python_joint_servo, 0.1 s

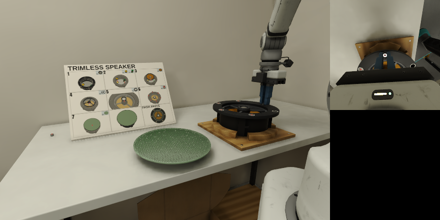R joints 76 36 94 0 50 53, 200 -554 109, 0 0 -100, -78 62 0, 10. Torso joints 495. Camera 174 239 276, 51 -82 -27, -85 -52 -2
arm.servo_j([1.323, 0.633, 1.647, 0.001, 0.866, 0.919])
arm.gripper.move(0.010)
torso.move(0.495)

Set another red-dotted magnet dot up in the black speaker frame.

arm.servo_j([1.323, 0.632, 1.650, 0.000, 0.861, 0.918])
arm.gripper.move(0.000)
